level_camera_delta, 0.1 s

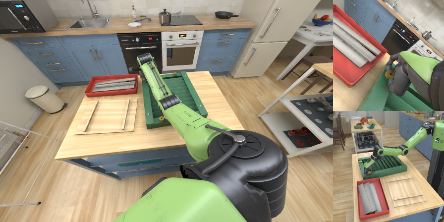R -155 488 653, 0 100 0, -29 0 96, 5, tips 8 33 107, 26 62 109, 6 44 71, -10 41 62. Base. Head -35 52. Camera 541, 0 79 62, 100 0 0

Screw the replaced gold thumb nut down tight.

R500501501500500500495t508502498i495497498m500500499r500500499 B500500500 E500500
